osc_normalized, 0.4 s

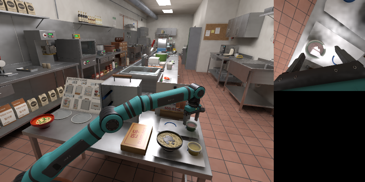R 429 -953 94, 0 0 -100, -52 85 0, 100. Base. Camera -412 -630 634, 93 5 -36, 6 -100 1

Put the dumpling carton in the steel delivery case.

[-0.215, 0.490, 0.125, -0.002, -0.008, 0.293, -0.94, 0.000, 0.000, 0.000]
